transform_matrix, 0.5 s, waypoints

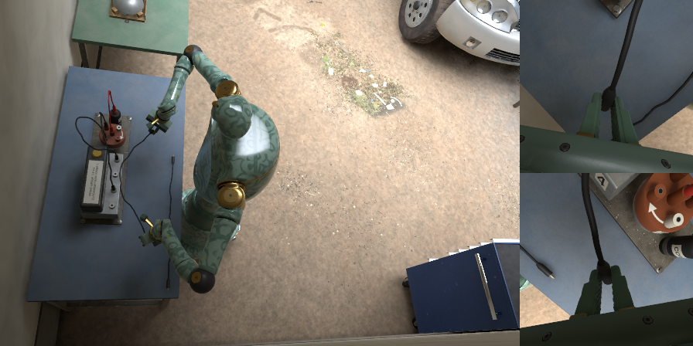R 348 -235 194, 30 5 -95, 85 -47 24, 14. L 341 308 182, 29 -4 -96, -82 -52 -23, 14. Base. Camera 326 744 1924, -26 -40 -88, -96 5 26
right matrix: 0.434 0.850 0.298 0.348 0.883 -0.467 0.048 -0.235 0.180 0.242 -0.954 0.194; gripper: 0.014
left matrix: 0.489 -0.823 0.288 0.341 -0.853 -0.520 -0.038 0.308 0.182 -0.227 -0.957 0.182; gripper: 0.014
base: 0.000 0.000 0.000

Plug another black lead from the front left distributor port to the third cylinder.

right matrix: 0.515 0.637 0.573 0.372 0.569 -0.754 0.328 -0.313 0.641 0.157 -0.751 0.233; gripper: 0.000
left matrix: 0.563 -0.591 0.578 0.366 -0.517 -0.797 -0.311 0.148 0.645 -0.124 -0.754 0.220; gripper: 0.000
